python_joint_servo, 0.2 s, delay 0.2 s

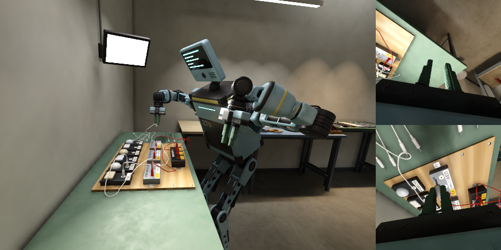R joints 78 98 -46 136 103 -73 -19, 345 -357 152, 17 25 -95, -85 53 -1, 11. L joints 148 89 -95 127 -81 102 -139, 367 418 243, 20 1 -98, -3 100 0, 27. Torso joints 413. Base. Camera 849 909 443, -51 -83 -21, -86 51 5
right.servo_j([1.359, 1.711, -0.811, 2.377, 1.789, -1.276, -0.328])
right.gripper.move(0.011)
left.servo_j([2.579, 1.554, -1.654, 2.223, -1.408, 1.781, -2.431])
left.gripper.move(0.027)
torso.move(0.413)
base.move(0.000, 0.000, 0.000)

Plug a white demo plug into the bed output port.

right.servo_j([1.316, 1.651, -0.866, 2.246, 2.008, -1.168, -0.889])
right.gripper.move(0.000)
left.servo_j([2.580, 1.553, -1.653, 2.222, -1.407, 1.782, -2.430])
